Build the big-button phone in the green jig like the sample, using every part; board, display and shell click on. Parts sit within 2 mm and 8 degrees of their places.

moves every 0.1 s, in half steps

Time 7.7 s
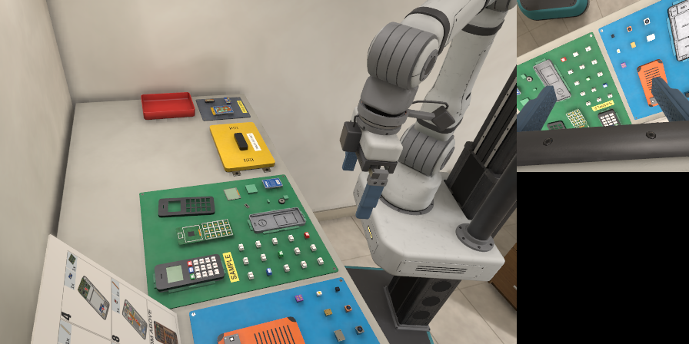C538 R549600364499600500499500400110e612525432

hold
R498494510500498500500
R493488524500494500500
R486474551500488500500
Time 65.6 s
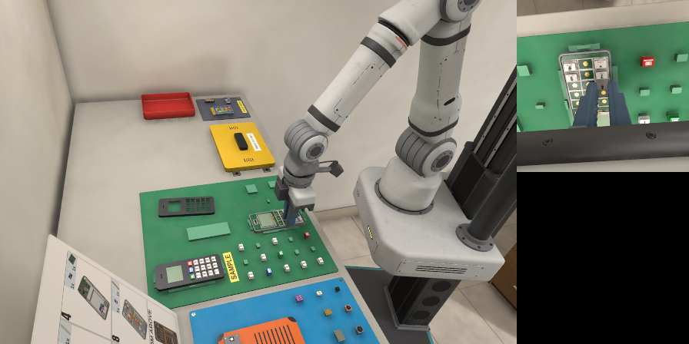C538 R533660403499600500530501404011e589530427

R500500500500500502505
hold
hold
R500494500
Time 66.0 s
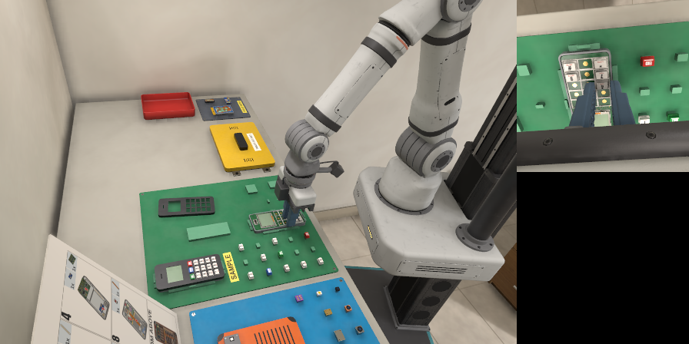C538 R533660403498600500530501404016e589530427

R500486498
R499486482500500500504
R494492458
R491500430
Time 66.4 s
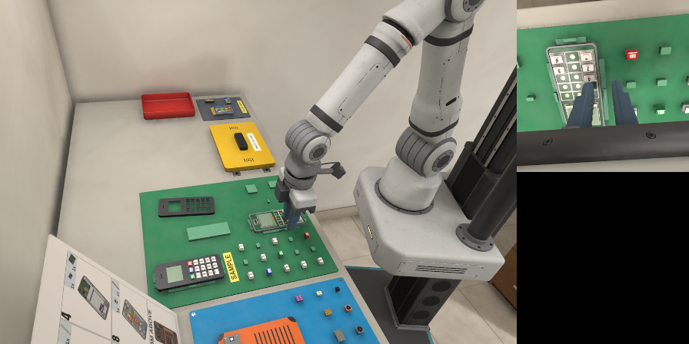C538 R532658397498600501530501404020e590530426

R488502408
R485502397
R485502395
R488502408
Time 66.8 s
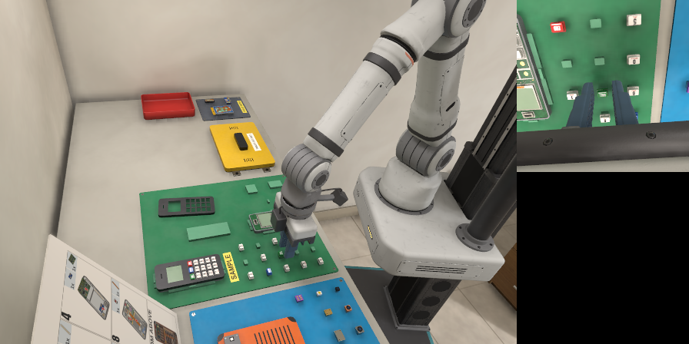C538 R529658375498600501530501404020e585534416

R493502432
R496506460
R497512484
R498512496
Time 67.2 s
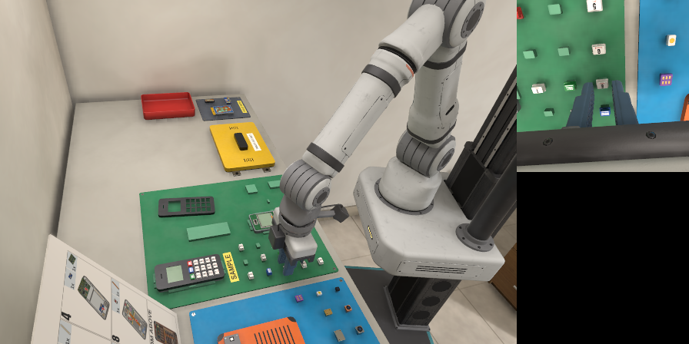C538 R528660368498600501530501404020e582537411

R500506500
hold
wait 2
R500500500500500500489
hold
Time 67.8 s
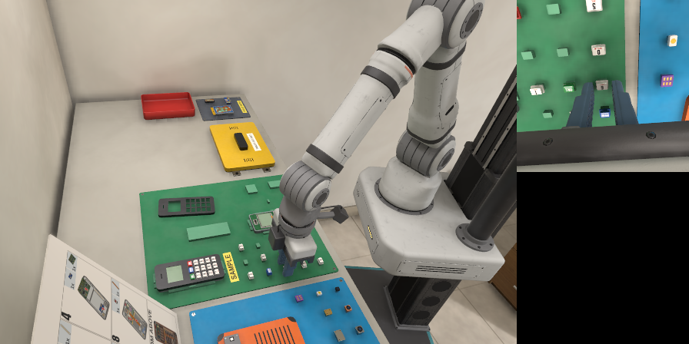C538 R529661368498600500530501404020e582537410

hold
hold
hold
hold
R500494502
